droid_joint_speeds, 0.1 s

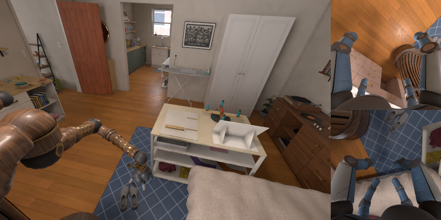R joints -7 66 119 123 -54 -82 -52, 267 -562 790, 0 0 -100, 29 -96 0, 74, tips 0 -52 179, 41 0 179, 0 41 179, -41 0 179. L joints 6 87 85 129 -90 -95 27, 251 664 1079, 0 0 -100, 95 -31 0, 195, tips 0 110 179, 110 0 179, 0 -110 179, -110 0 179. Torso joints 370. Base. Camera -306 -654 1790, 85 -6 -53, -3 -100 6

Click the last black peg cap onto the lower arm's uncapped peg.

[-0.23, -0.28, 0.30, -0.33, 0.34, 0.23, -0.13, 0.73, 0.000, 0.041, 0.000, 0.000, 0.000, 0.000, 0.000, 0.000, 0.000, 0.000, 0.000, 0.000, 0.00, 0.00, 0.00, 0.00, 0.00, 0.00, 0.00, 0.00, 0.000, 0.000, 0.000, 0.000, 0.000, 0.000, 0.000, 0.000, 0.000, 0.000, 0.000, 0.000, 0.000, 0.000, 0.000, 0.00]
